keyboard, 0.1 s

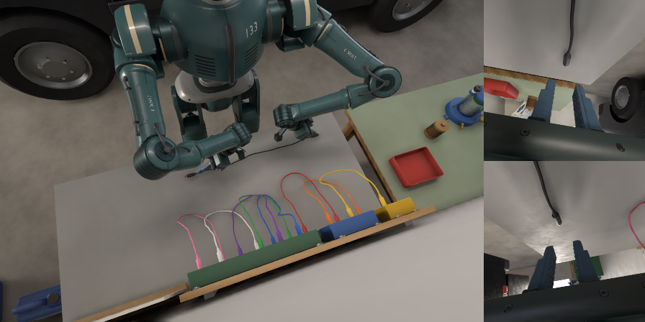R -105 877 348, -67 71 -24, 34 0 -94, 25. L 318 882 516, 68 71 20, -27 -1 96, 25. Base. Camera 1760, 5 92 39, 100 -5 0

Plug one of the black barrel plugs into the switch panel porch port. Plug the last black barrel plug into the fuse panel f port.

R> a3 f8 L> d2 f7 w2
